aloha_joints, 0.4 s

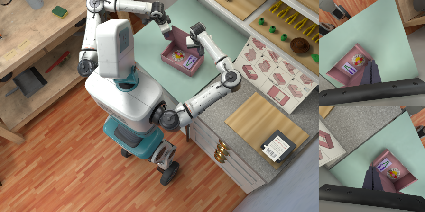R joints 101 27 -95 92 -89 85 31, 521 -101 155, 18 0 -98, -56 83 -10, 2. L joints 114 30 -112 95 -79 75 26, 520 135 155, 18 0 -98, 56 82 10, 2. Torso joints 397. Base. Camera -258 -545 1530, 26 30 -92, 58 -81 -10
[1.984, 0.523, -1.948, 1.654, -1.380, 1.303, 0.462, 0.01, 1.771, 0.472, -1.659, 1.613, -1.555, 1.490, 0.539, 0.01, 0.397, 0.000, 0.000, 0.000]

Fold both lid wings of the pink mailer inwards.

[2.007, 0.513, -1.988, 1.772, -1.506, 1.209, 1.033, 0.00, 1.773, 0.472, -1.692, 1.723, -1.668, 1.419, 1.077, 0.00, 0.397, 0.000, 0.000, 0.000]
